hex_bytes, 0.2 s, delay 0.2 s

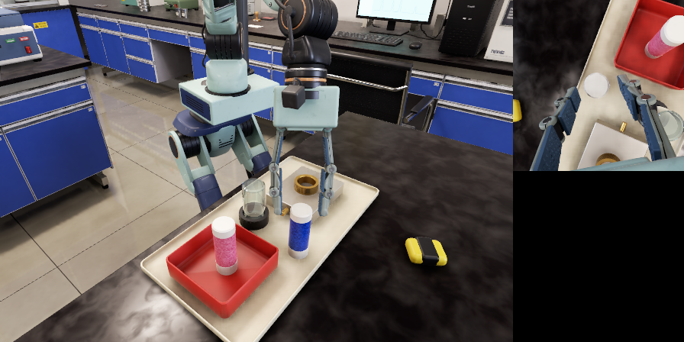R 69 335 413, -2 93 -37, -100 0 6, 60. Camera 445, -1 55 83, 100 1 0

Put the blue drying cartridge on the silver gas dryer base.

802805858800800800904
